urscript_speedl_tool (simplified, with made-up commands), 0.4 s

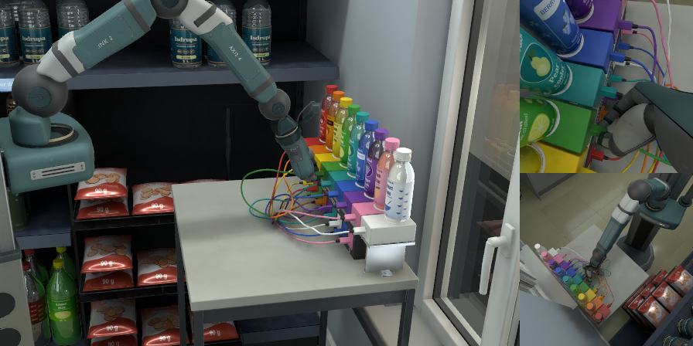R 157 640 1512, 46 60 66, 7 72 -69, 0, tips 12 37 123, 16 58 126, 6 45 63. Base. Camera 752, 1 39 92, 100 -1 0

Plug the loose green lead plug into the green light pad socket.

speedl(in_tool([-0.007, 0.003, -0.050, -0.01, 0.02, 0.03]), a=5)
rq_move(225)
set_thumb([-0.005, -0.052, 0.013])
set_index([-0.010, 0.059, 0.012])
set_middle([0.000, -0.001, 0.007])
set_base([0.001, 0.000, 0.001])
